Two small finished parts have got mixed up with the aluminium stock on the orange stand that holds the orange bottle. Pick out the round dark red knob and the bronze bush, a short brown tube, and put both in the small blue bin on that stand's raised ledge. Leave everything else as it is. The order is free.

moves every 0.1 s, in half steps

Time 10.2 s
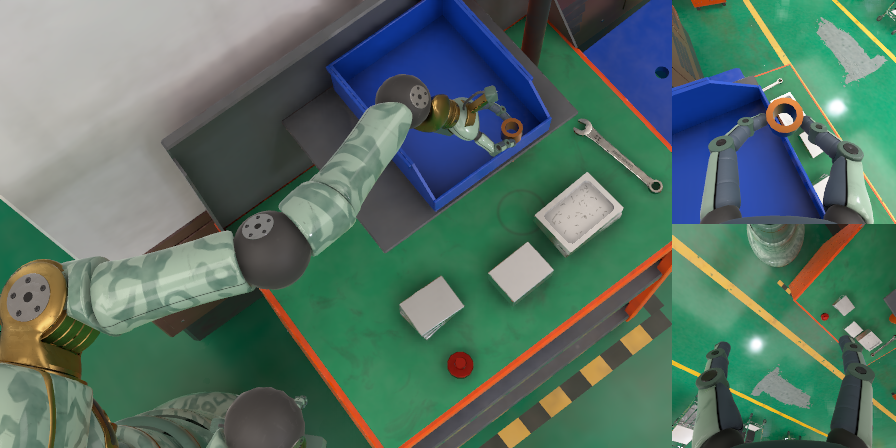C570 R460744276500600500516500599083t500450596i500549597e418713230 L521790384576565504508496400023t500518596i500483597e451750330

L467488573506510509500
L473494555506508507500
L481498535
L486500521502502502500
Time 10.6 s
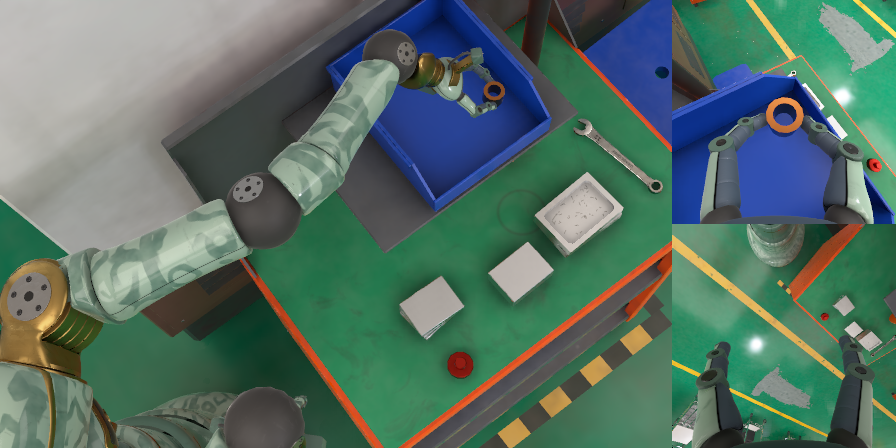C570 R460744276500600500516500599083t500450596i500549597e418713229 L517790395573569503504500400023t500518596i500483597e448752342

hold
hold
L497496497
hold
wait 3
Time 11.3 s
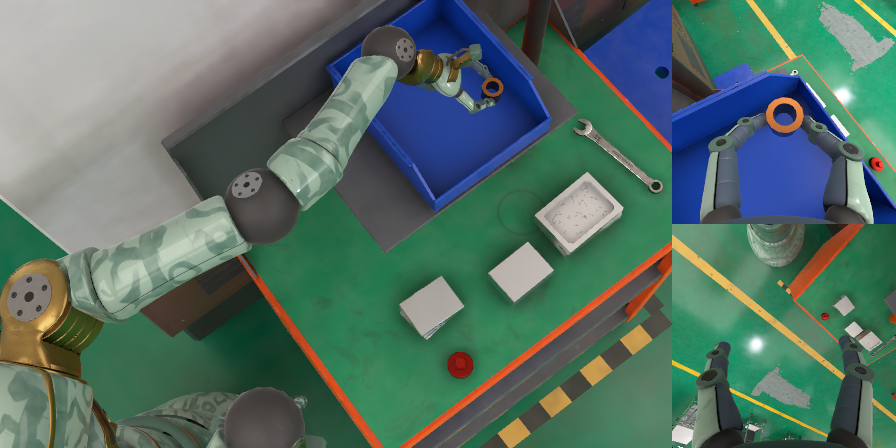C570 R460744276500600500516500599083t500450596i500549597e418713229 L517790396573569503504500400023t500518596i500483597e448753344

L495498495
hold
L495496495
hold
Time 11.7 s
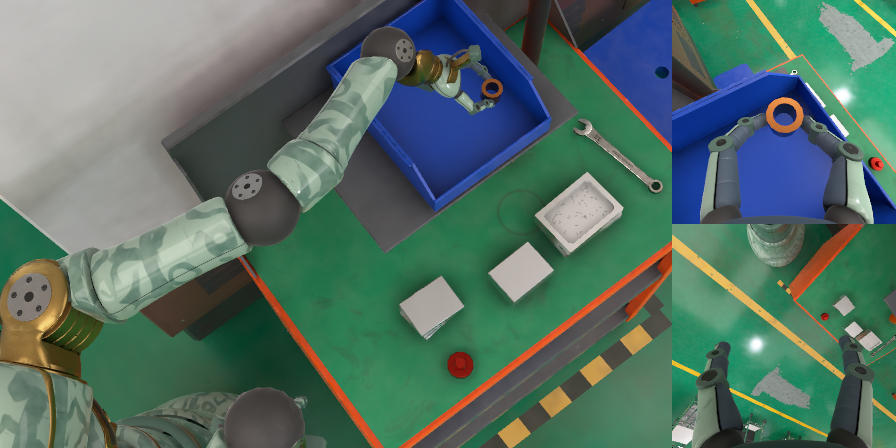C570 R460744276500600500516500599083t500451596i500549597e418713229 L517790396573569503504500400023t500518596i500483597e448753344

hold
hold
L495512497e500506508
L495530497e500514508
L495548497
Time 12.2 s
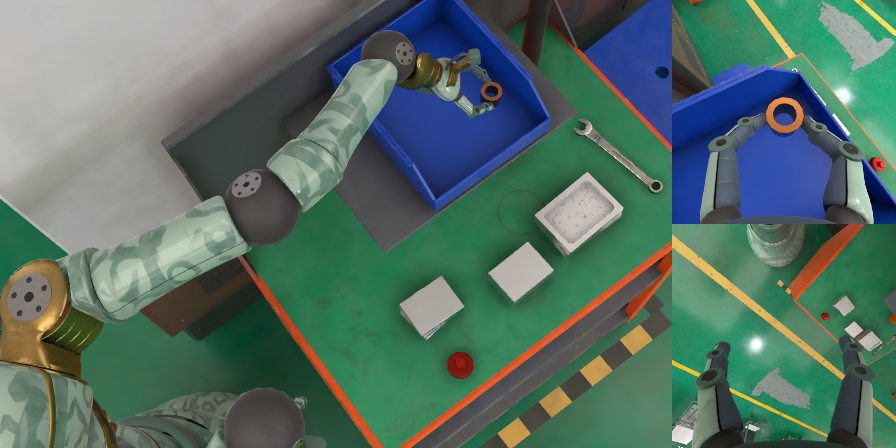C570 R460744276500600500516500599083t500450596i500549597e418713229 L517792396573569503504500400023t500518596i500483597e448753344

L495560497
L495554497
L495542497
L495530497
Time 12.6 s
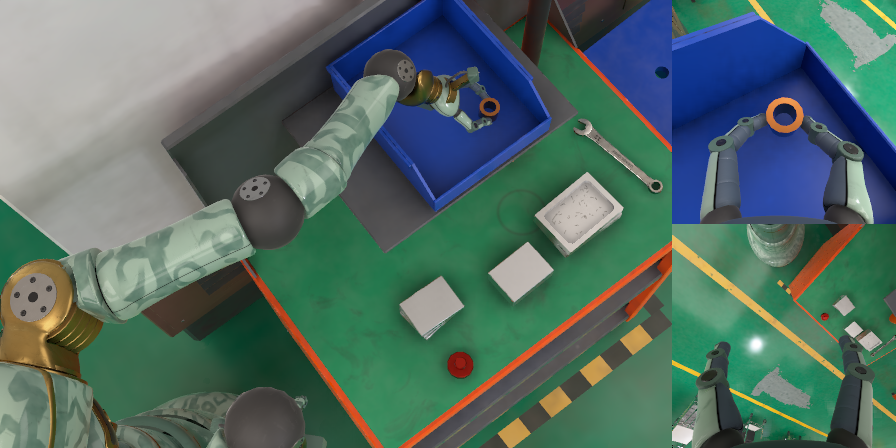C570 R460744276500600500516500599083t500450596i500549597e418713229 L516804396573569503504500400023t500518596i500483597e448760345

L495522497t500497500i500505499
L495512497t500499500i500502500
Lt500501500i500499500
Lt500503500i500497500
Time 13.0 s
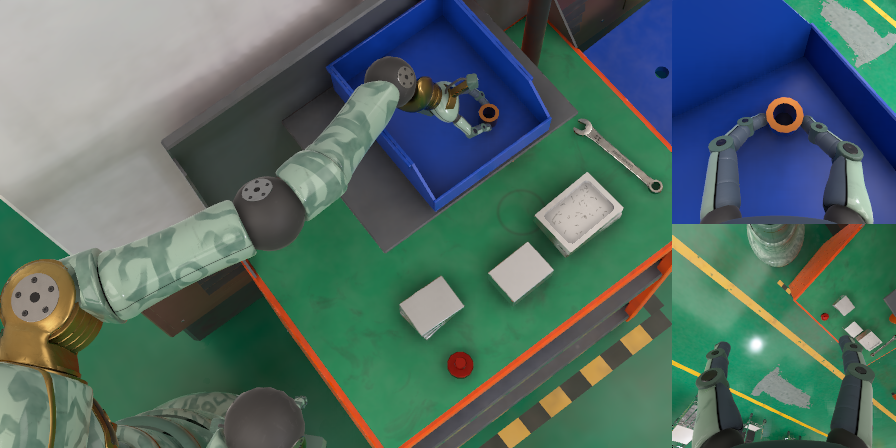C570 R460744276500600500516500599083t500450596i500549597e418713229 L516808396573569503504500400025t500518596i500482597e448762345

Lt500505500i500495500
Lt500505500i500494500
hold
Lt500502500
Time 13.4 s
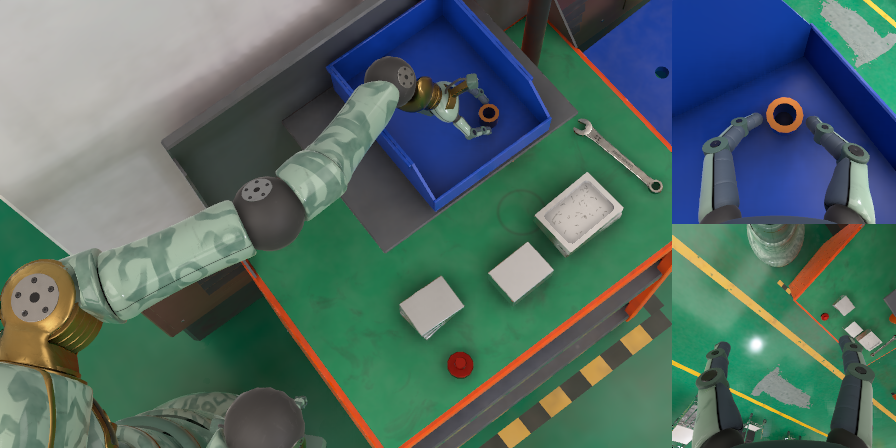C570 R460744276500600500516500599083t500450596i500549597e418713229 L516808396573569503504500400036t500524596i500477597e448762345

hold
hold
L495482497
L496464493500502500500
L500444480503504503500
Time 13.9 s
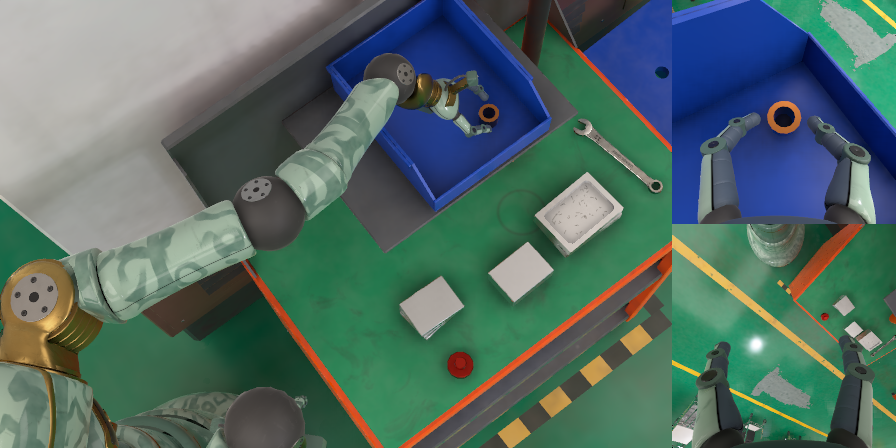C570 R460744276500600500516500599083t500450596i500549597e418713229 L516805395573569502503500400037t500524596i500476597e448760344

L500434465504508507500t500503500i500497500
L507440437507514511500e510456455
L511458411509520514500t500505500i500495500
L514484398510522516500
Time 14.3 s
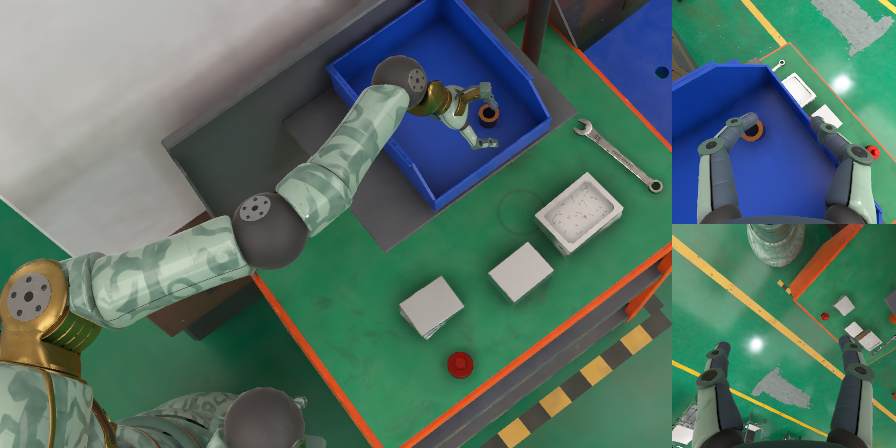C570 R460744276500600500516500599083t500450596i500549597e418713229 L518794383567574499493505400043t500527596i500473597e451751334

L513508395508524517500t500505500i500494500
L510528397508524517500i500496500
L506540400507524515500t500505500i500494500
L500550406505524515500i500496500e503522448
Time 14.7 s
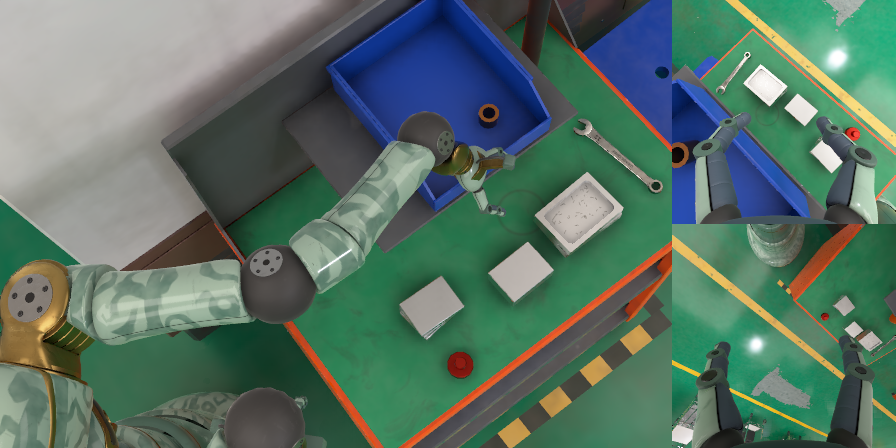C570 R460744276500600500516500599083t500450596i500549597e419713230 L521798364558581493477508403052t500532596i500469597e453753320

L493560411503524516500t500503500e503526456
L484566420503524514500e502528461
L477572425501524512500
L470578431500524510500
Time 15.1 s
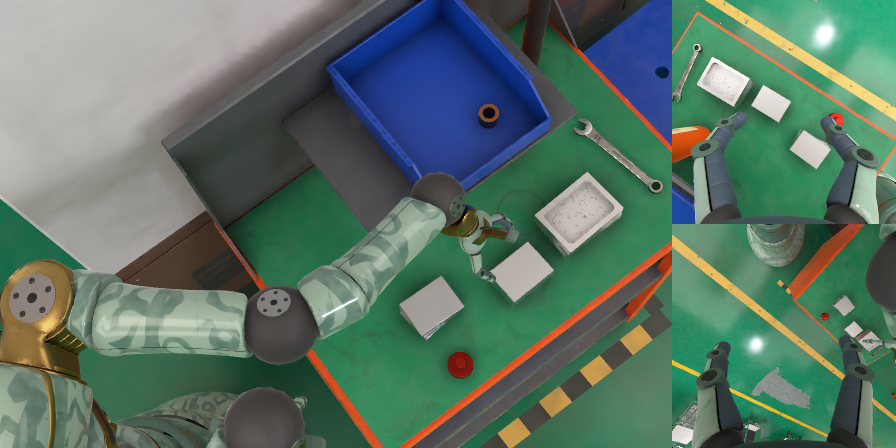C570 R460744276500600500516500599083t500450596i500549597e418713230 L519813344546588485457507410059t500535596i500465597e453758310

L464580438500524510500
L459580444500522510500
L455580446500520508500
L454578449500520508500e492536475
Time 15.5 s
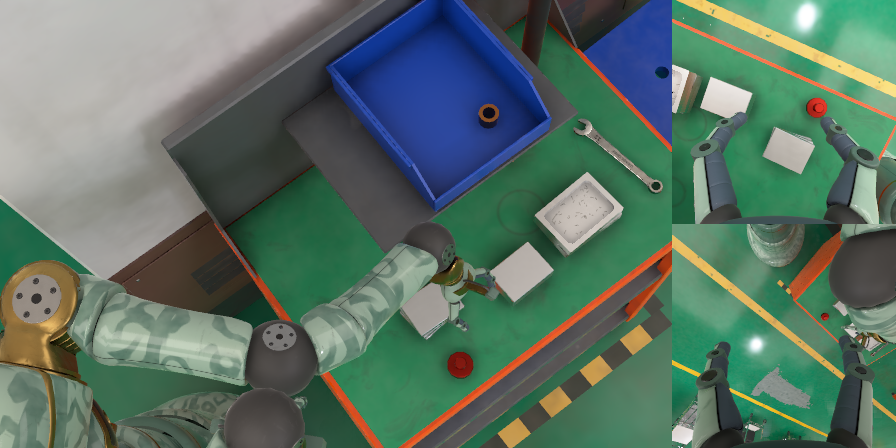C570 R460744276500600500516500599083t500451596i500549597e419713230 L511831332537590478443504418059t500535596i500465597e451766302

L457570452499520506500e491530479
L462556459499516504500e492526483
L471542470499510504500
L481526480501506504500
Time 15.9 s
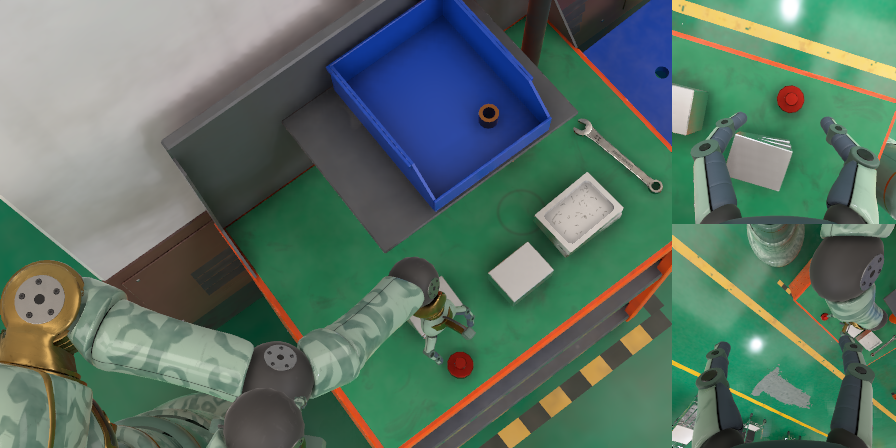C570 R460744276500600500516500599083t500450596i500549597e418713230 L503844323530592474434501425059t500535596i500465597e450771298

L489514486500504502500
L492504493
L495500497
hold
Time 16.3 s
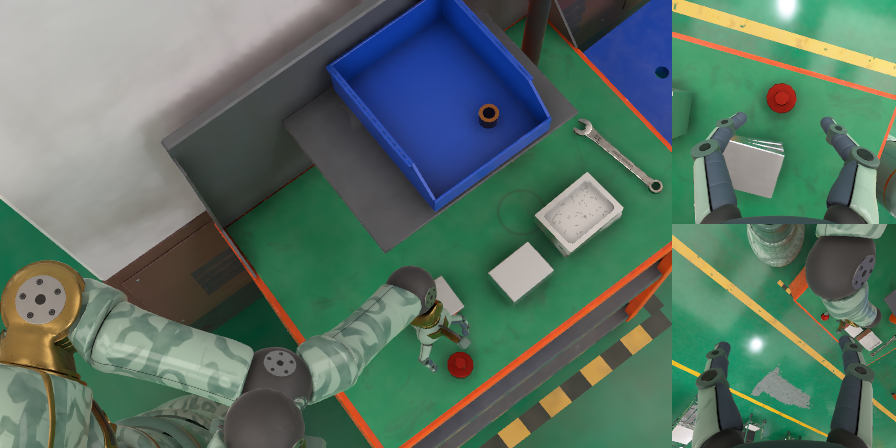C570 R460744276500600500516500599083t500450596i500549597e419713230 L502846321529592474432500426059t500535596i500465597e449772297

hold
hold
hold
L498498502
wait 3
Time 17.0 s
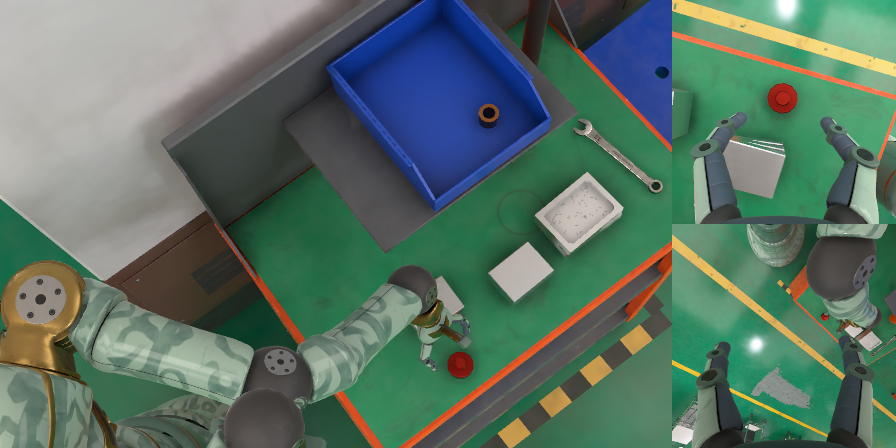C570 R460744276500600500516500599083t500450596i500549597e419713230 L502846322529592474432500426059t500535596i500465597e449773297

L500510498t500495500i500504500
L503526495t500493500i500507500
L508542490t500496500i500503500
L510550490t500502500i500499500
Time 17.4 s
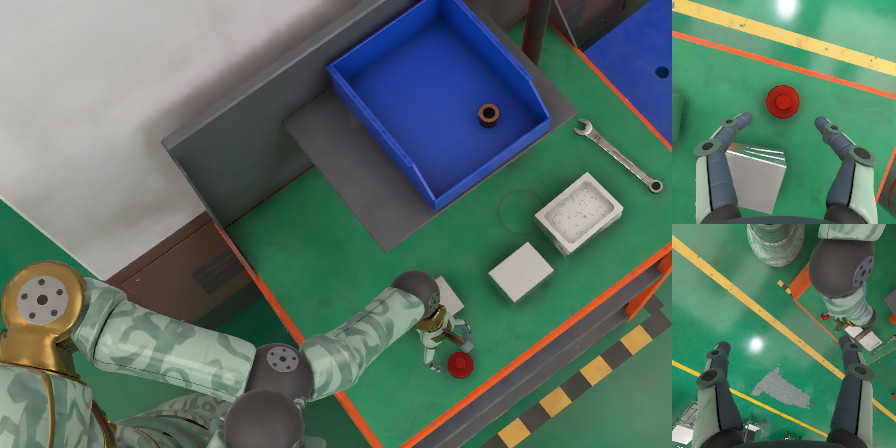C570 R460744276500600500516500599083t500450596i500549597e419713230 L503850321529592474432500426050t500530596i500469597e449777299

L508546490
L505536493
L503526493
L503518493
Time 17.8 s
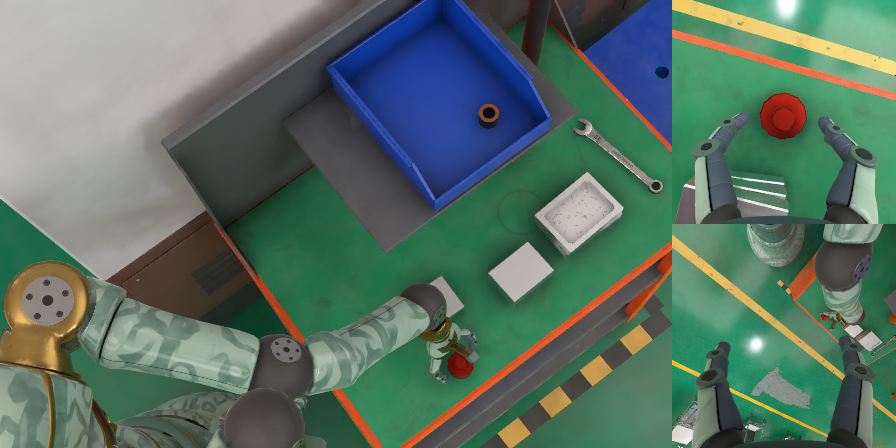C570 R460744276500600500516500599083t500450596i500549597e419713230 L505860319529592474432500426054t500533597i500468597e448784304

L501508496
hold
L496498499
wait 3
Lt500488500i500511500
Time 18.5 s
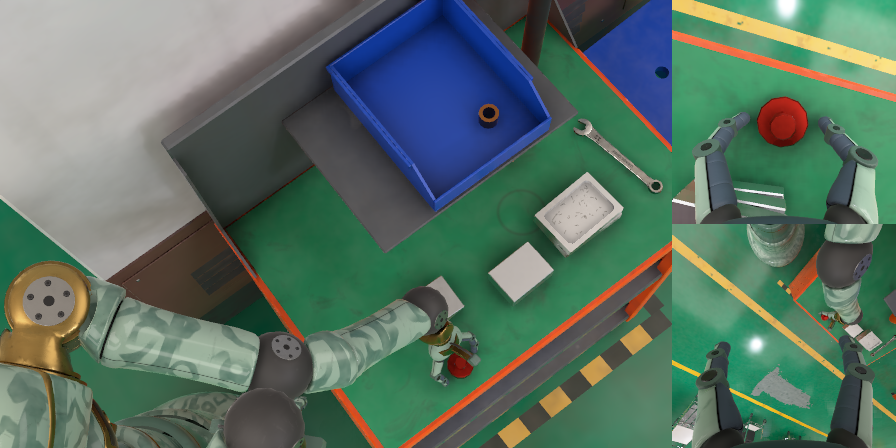C570 R460744276500600500516500599083t500450596i500549597e419713230 L506862318529592474432500426055t500533596i500467597e448785304

hold
Lt500490500i500511500
Lt500495500i500505500
Lt500497499i500505499
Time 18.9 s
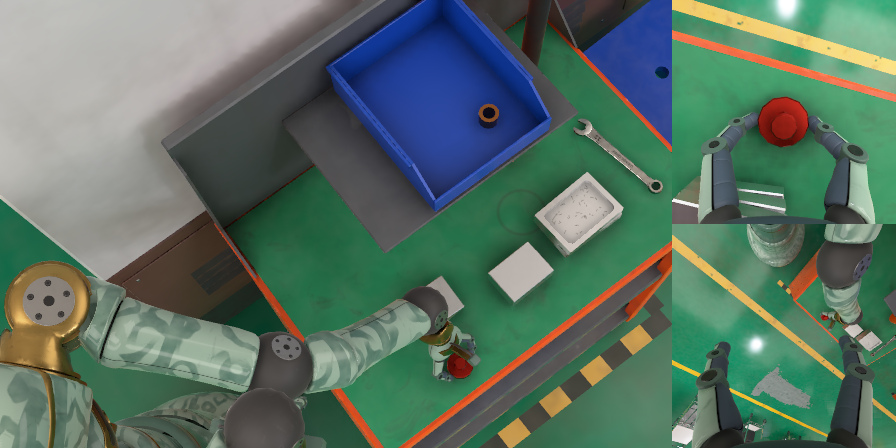C570 R460744276500600500516500599083t500450596i500549597e419713230 L506862318529592474432500426037t500524597i500476597e448785304

Lt500495498i500508498
hold
Lt500494499i500509498
hold
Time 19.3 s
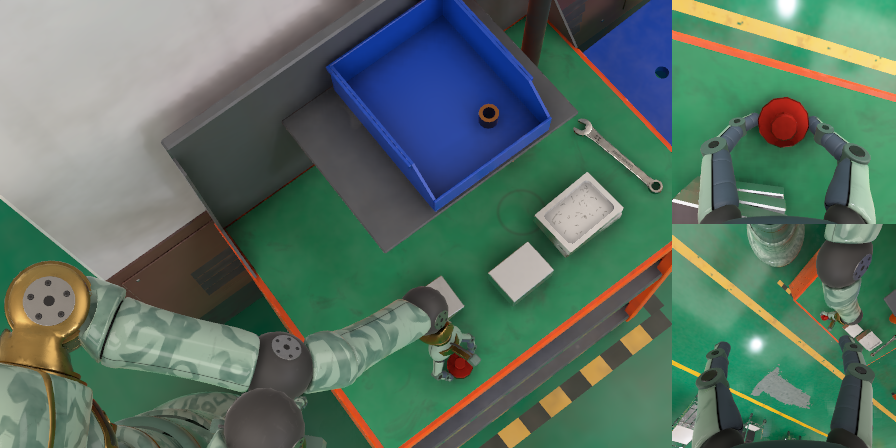C570 R460744276500600500516500599083t500450596i500549597e419713230 L506862318529592474432500426036t500523596i500476597e448785304

hold
L496484501
L495468505
L498450511
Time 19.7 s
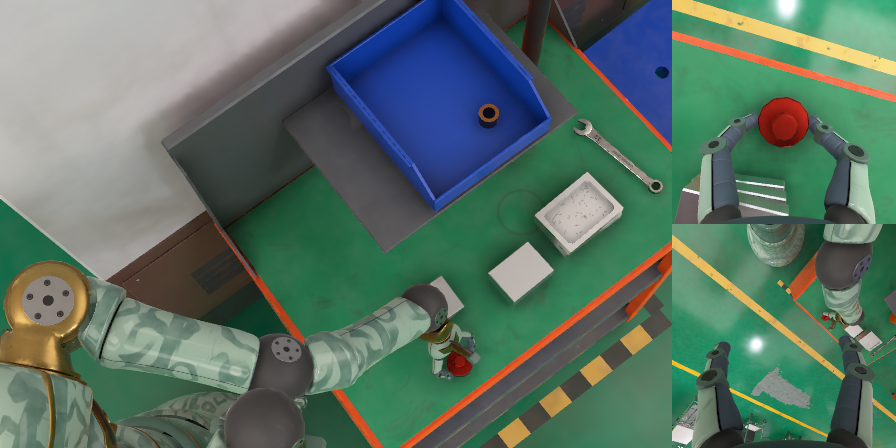C570 R460744276500600500516500599083t500450596i500549597e419713230 L505859319529592474432500426035t500523596i500476597e448783303

L504434520500498500500e511456495
L511420532500494502500e514450507
L518412543502492502500e514452515
L521406547502490502500
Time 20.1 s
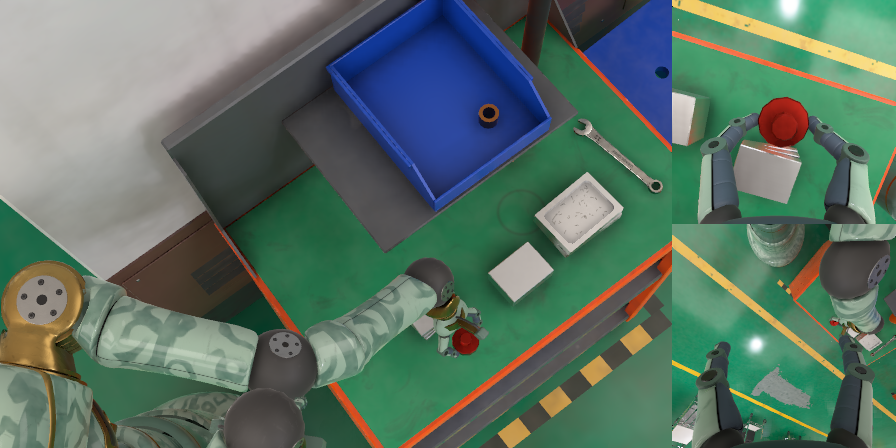C570 R460744276500600500516500599083t500450596i500549597e418713230 L508846324529592475434500425035t500523596i500476597e451773303

L520404545502490502500
L518402545502490502500
L515404548502490500500
L513406550502490500500
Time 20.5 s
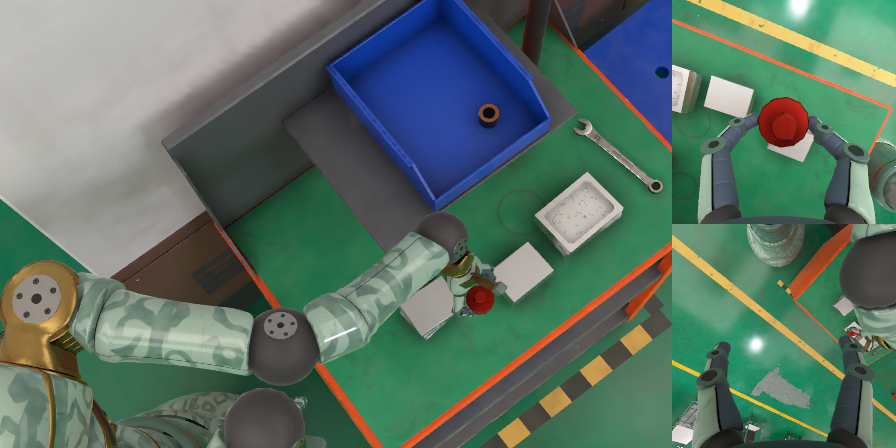C570 R460744276500600500516500599083t500450596i500549597e418713230 L513824336530593479441501419035t500523596i500476597e453763307

L510408555500490500500
L503410561500490500500e503458549
L498414566502488500500
L491422572502486500500
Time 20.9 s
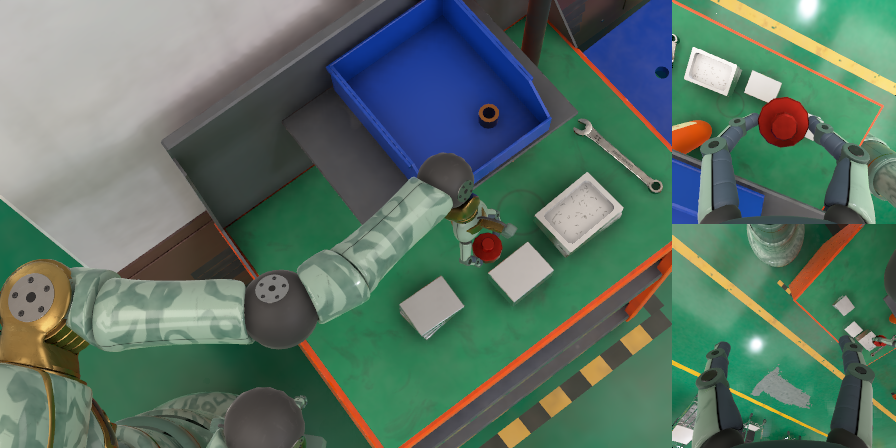C570 R460744276500600500516500599083t500450596i500549597e418713229 L515805349531593482447501415035t500523596i500476597e453754316

L485432579500486500500
L478444585500488498500
L469454589500486498500
L461468593500486498500
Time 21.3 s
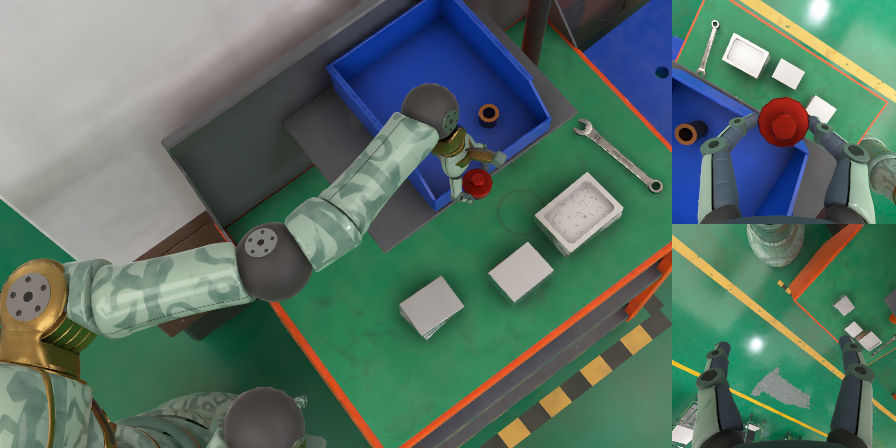C570 R460744276500600500516500599083t500451596i500549597e419713229 L512794365533593485455501411035t500523596i500476597e452750329

L457478594499486496500
L456488588497488497500
L457496581498488498500
L463500564500490498500e480502556
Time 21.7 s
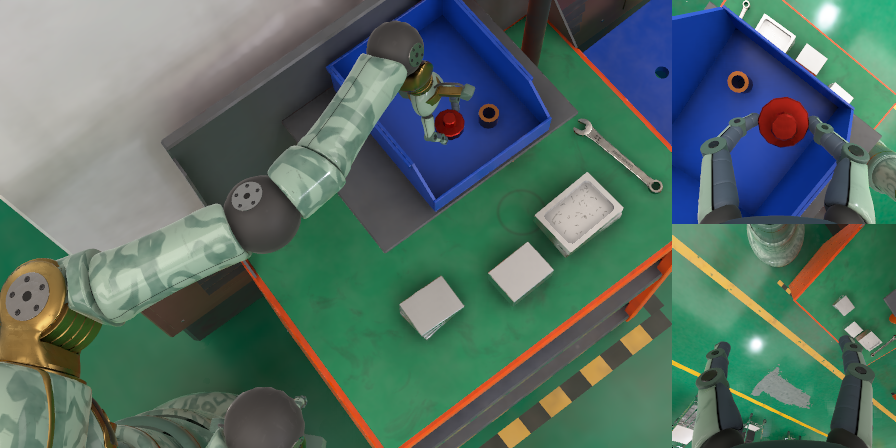C570 R460744276500600500516500599083t500450596i500549597e419713229 L503790387537592487465500406035t500523596i500476597e448750342

L471500545500494498500
L479498527500496498500
L487498515
L491500506
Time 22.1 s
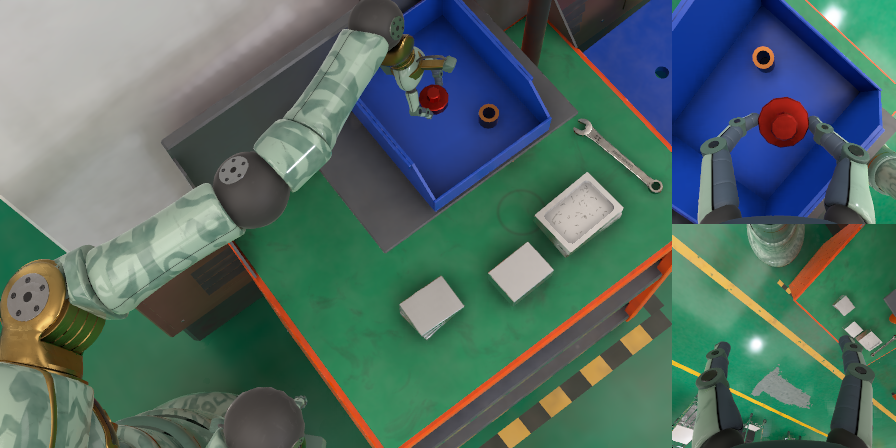C570 R460744276500600500516500599083t500450596i500549597e418714230 L499791394538592488469500405035t500523596i500476597e445750348

hold
hold
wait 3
L495496495
hold
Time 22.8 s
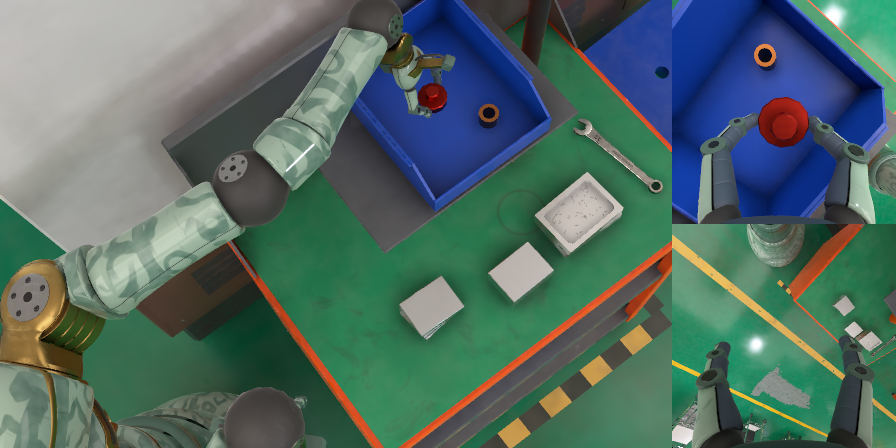C570 R460744276500600500516500599083t500450596i500549597e418714230 L498791395538592488469500405035t500523596i500476597e445750348

hold
hold
L497514497
L495530497
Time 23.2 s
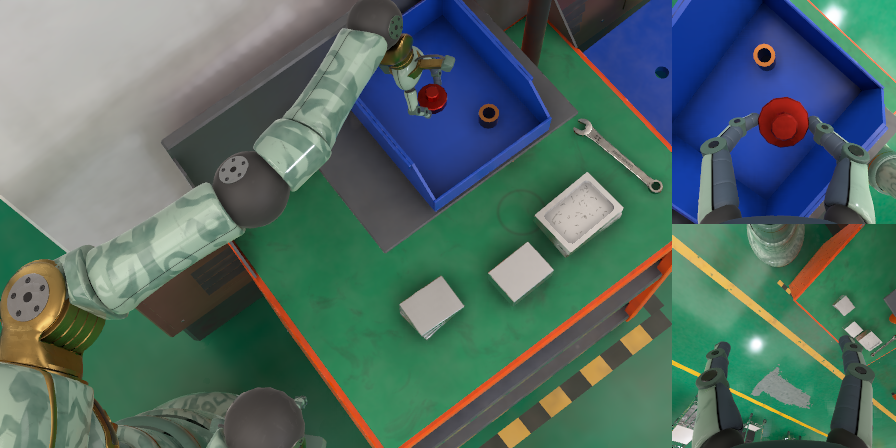C570 R460744276500600500516500599083t500450596i500549597e418714230 L498792395538592488469500405035t500523596i500476597e445750348

L495548495
L497558495
L495554497
L496542499
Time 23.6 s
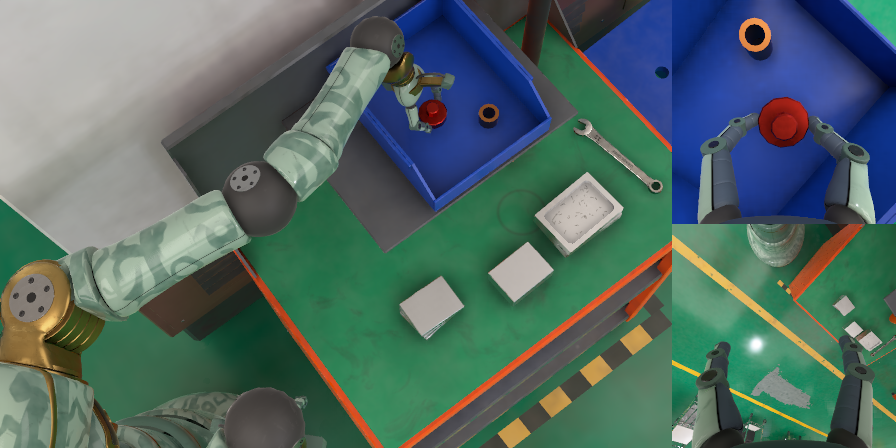C570 R460744276500600500516500599083t500450596i500549597e418714230 L498804395538592488469500405035t500523596i500476597e447756347

L495530497
L495522497t500495499i500506499
L495510497t500498500i500502500
Lt500501500i500499500
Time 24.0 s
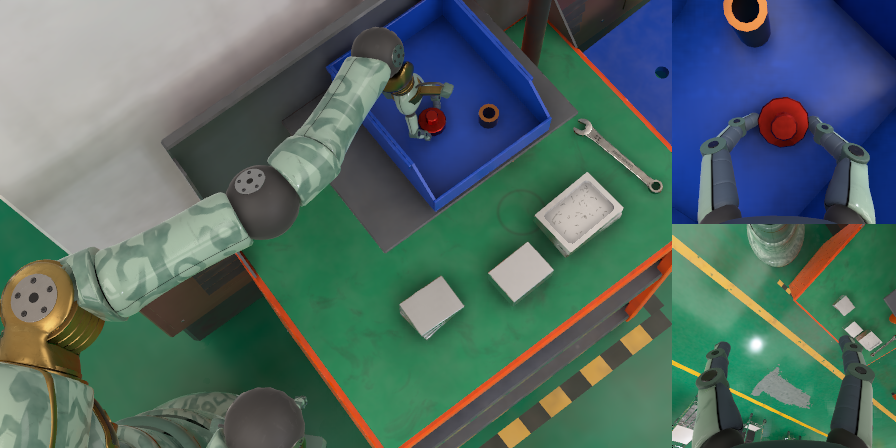C570 R460744276500600500516500599083t500450596i500549597e418714230 L498809395538592488469500405036t500523596i500476597e447759348

Lt500503500i500497500
Lt500505500i500495500
Lt500506500i500494500
L497498497i500496500
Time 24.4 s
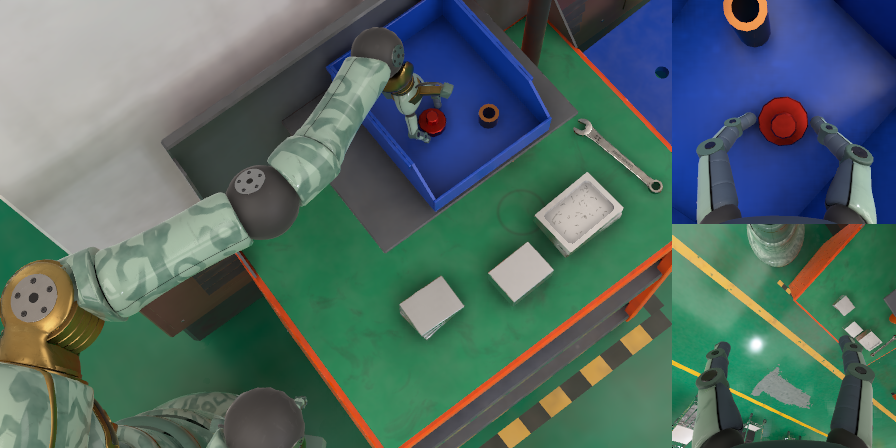C570 R460744276500600500516500599083t500450596i500549597e418714230 L498809395538592488469500405045t500528596i500472597e447759348

hold
hold
hold
L495484497
L495468497
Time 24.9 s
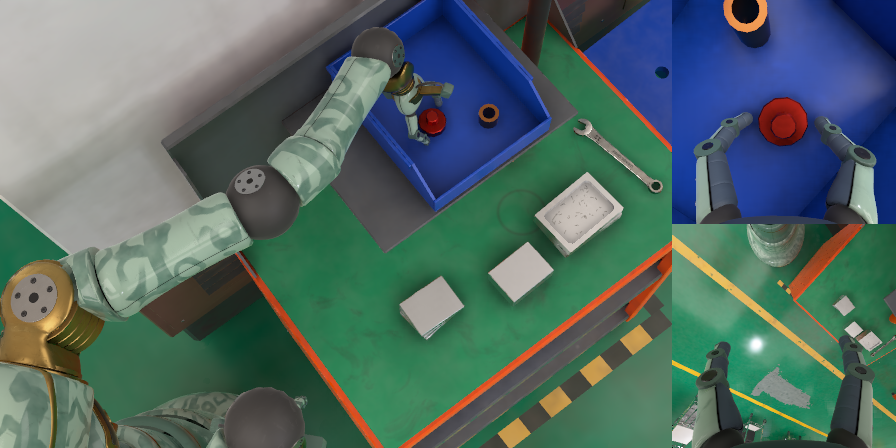C570 R460744276500600500516500599083t500450596i500549597e418714230 L498808395538592488469500405049t500530596i500470597e447759348

L495452495
L492436493t500503500i500497500
L488420490e499452494
L483410489t500505500i500495500
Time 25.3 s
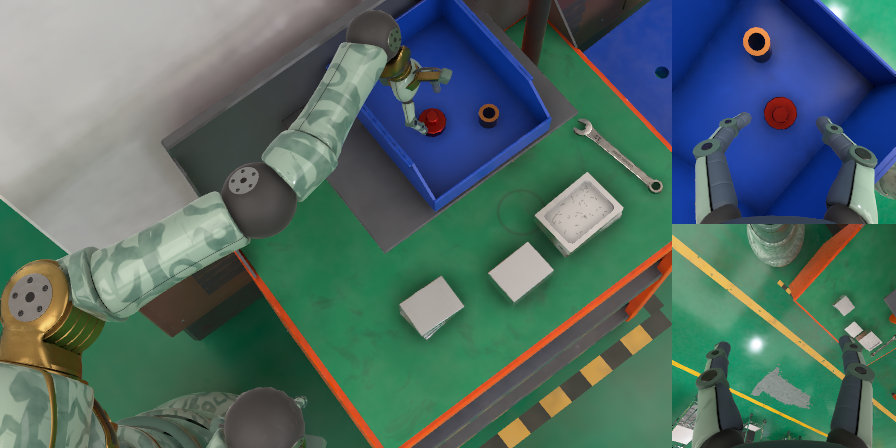C570 R460744276500600500516500599083t500450596i500549597e418714230 L497798394538592488469500405052t500532596i500469597e447751346

L476406485
L469410480t500505500i500495500
L468422476
L466440475t500505500i500495500
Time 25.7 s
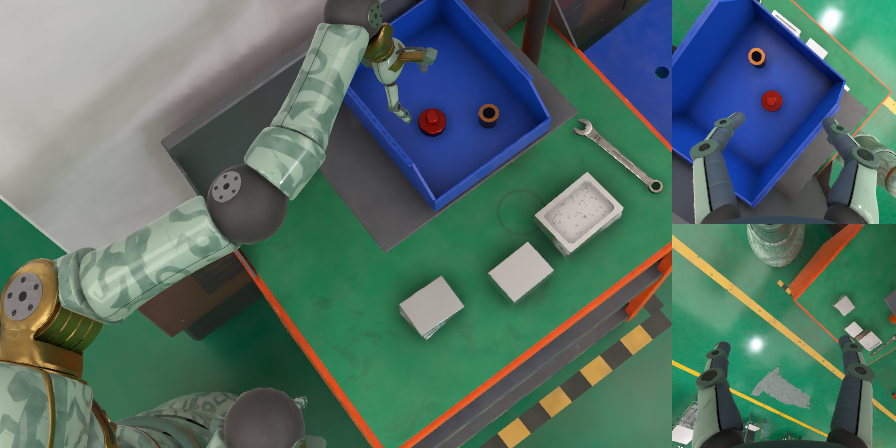C570 R460744276500600500516500599083t500450596i500549597e419713229 L492777391538592488469500405063t500538596i500463597e446740340

L470458478t500503500
L476472485e494476483
L486484491
hold
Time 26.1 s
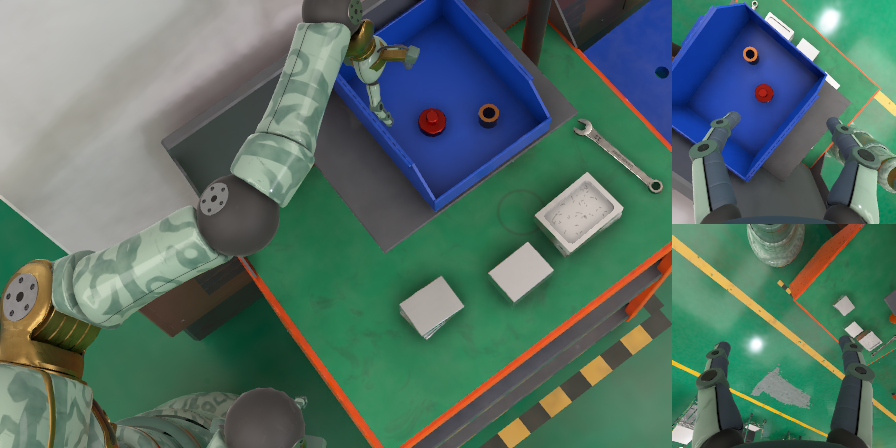C570 R460744276500600500516500599083t500450596i500549597e419713230 L488771387538592488469500405069t500540597i500460597e445734335

hold
hold
hold
hold
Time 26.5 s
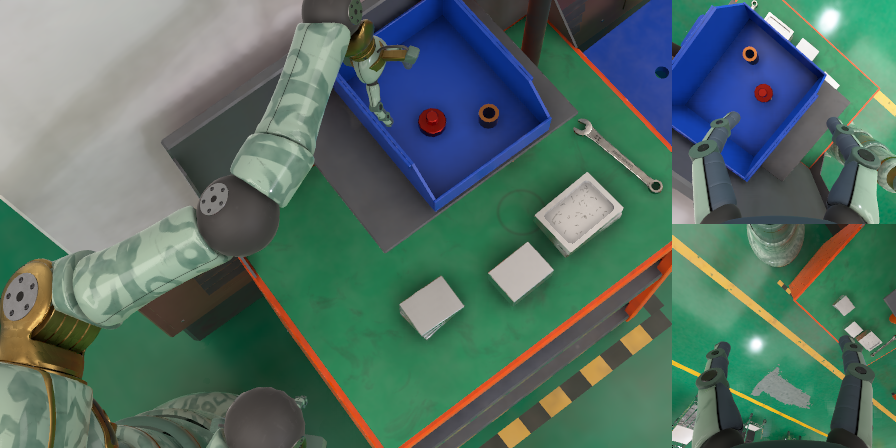C570 R460744276500600500516500599083t500450596i500549597e419713230 L488771387538592488469500405070t500540597i500460597e445734335

hold
hold
hold
hold
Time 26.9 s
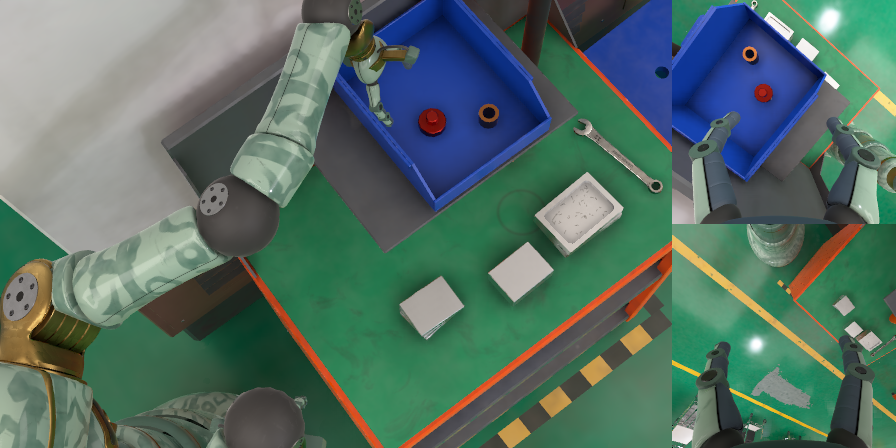C570 R460744276500600500516500599083t500450596i500549597e419713230 L488771387538592488469500405070t500540597i500460597e445734335

done
